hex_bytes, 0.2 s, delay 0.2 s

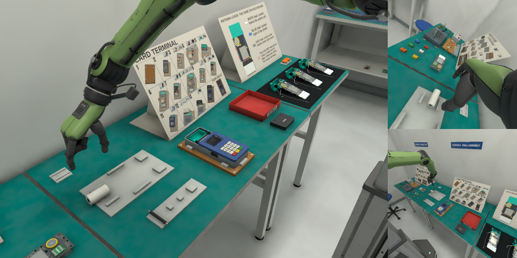R -254 478 570, -1 100 0, -68 -1 -73, 50, tips 15 3 125, 15 91 126, 6 43 74, -10 40 66. Base. Camera 1443, 0 57 82, 100 0 0

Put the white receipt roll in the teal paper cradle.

8077FB9038008008007B2800800800800800800800800800800800800800800800
